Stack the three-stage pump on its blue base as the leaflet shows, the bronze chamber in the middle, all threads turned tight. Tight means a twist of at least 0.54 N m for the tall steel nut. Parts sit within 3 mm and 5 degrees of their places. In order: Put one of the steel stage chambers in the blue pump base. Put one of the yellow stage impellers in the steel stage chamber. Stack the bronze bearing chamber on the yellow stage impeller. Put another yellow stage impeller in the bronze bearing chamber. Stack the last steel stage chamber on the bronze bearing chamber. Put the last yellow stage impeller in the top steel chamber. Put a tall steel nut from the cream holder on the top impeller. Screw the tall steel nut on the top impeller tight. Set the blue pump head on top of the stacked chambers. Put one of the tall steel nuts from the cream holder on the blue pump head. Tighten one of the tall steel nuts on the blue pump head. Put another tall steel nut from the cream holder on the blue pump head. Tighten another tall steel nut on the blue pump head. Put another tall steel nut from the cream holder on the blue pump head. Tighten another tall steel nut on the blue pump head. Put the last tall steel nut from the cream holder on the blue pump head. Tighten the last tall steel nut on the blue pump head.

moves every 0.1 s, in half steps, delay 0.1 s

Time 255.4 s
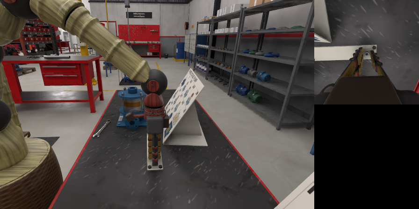C521 R500604381500600500508500400022e412476385

hold
hold
hold
R497476503500500500496
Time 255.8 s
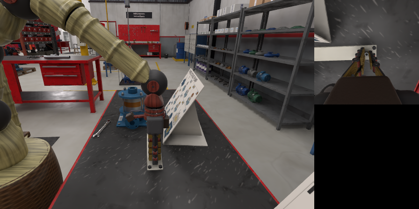C521 R500604381500600500508500400012e412476385

R497452505500498500500
R494424518500488500500
R490410534500474500500
R486412558500442500500
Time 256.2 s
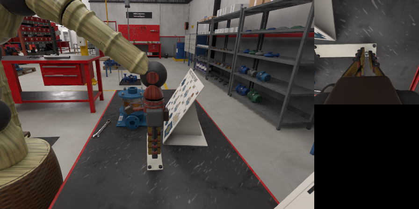C521 R499593384500600500514500401012e406472386

R484422578498414501500
R481434591498400501500
R479438597500396500500
R478440599500396500500
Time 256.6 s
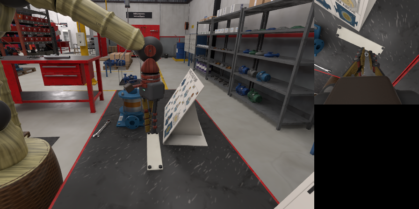C521 R496578400500600499569499427012e398467392

R478440599500398500500
R478442599501402502500
R479444600501406502500
R480448602501406502500
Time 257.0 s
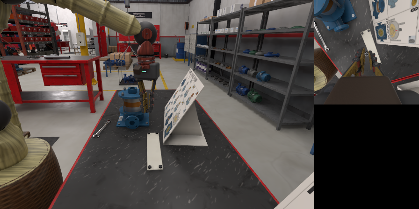C521 R491568419501600499599499483012e394465396

R479452603500402500500
R477458604500398500500
R476466603501396502500
R477476601501396502500
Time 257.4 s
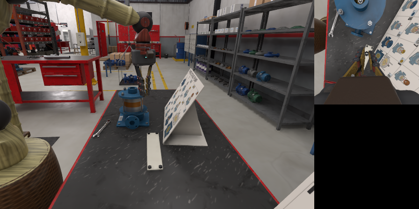C521 R487558441501600499585500552012e392464402

R479482600503396500500
R479490603502396499500
R476496603500398500500
R476500603500404500500
